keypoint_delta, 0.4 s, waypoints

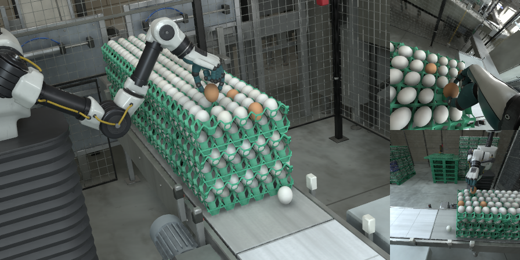R -21 537 1557, 1 99 10, 100 -1 -3, 24, tips 15 20 125, 15 74 125, 6 44 67, -10 41 59, -22 40 54. Camera 1516, -5 39 92, 99 13 0

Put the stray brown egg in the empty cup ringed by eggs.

R494506506514500499486500500t500505499i500494499m500500501r500500500l500500500
